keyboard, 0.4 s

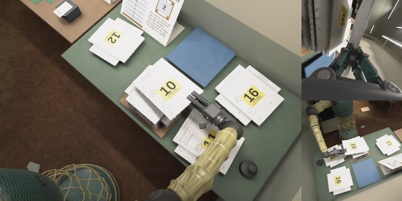R 136 952 369, -66 14 74, -10 -99 10, 11. Base. Camera 1160, -6 93 35, 100 7 0

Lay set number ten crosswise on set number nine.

> a31 f30 w17 q6 x11
